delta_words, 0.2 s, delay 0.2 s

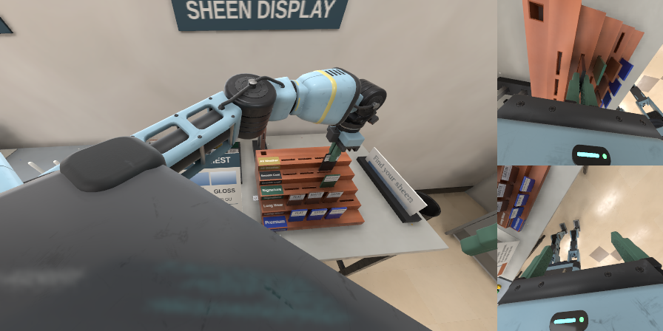R 362 244 42, 0 100 0, 84 0 -54, 110. L 287 398 410, -1 100 0, 9 0 -100, 5. Base. Head 33 47. Camera 589, 0 73 68, 100 0 0

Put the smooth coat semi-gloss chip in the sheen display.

R right 0 L down 7 close 5 B500500500
